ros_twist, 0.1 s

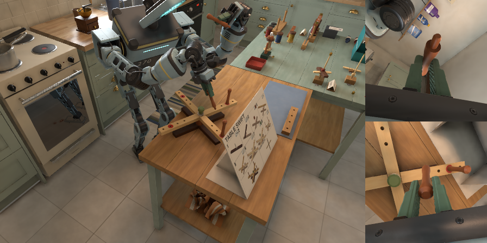R 672 -18 1025, 31 26 -91, 95 -2 32, 20. L 567 90 1303, 25 -97 5, 45 16 88, 13. Base. Camera 1326 -666 1661, -59 45 -67, 59 81 3

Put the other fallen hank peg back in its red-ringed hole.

right_twist: {linear: {x: 0.000, y: 0.000, z: 0.000}, angular: {x: 0.00, y: 0.00, z: 0.00}}
right_gripper: {position: 0.019}
left_twist: {linear: {x: 0.000, y: 0.000, z: 0.000}, angular: {x: 0.00, y: 0.00, z: 0.00}}
left_gripper: {position: 0.010}
cmd_vel: {linear: {x: 0.000, y: 0.000}, angular: {z: 0.00}}
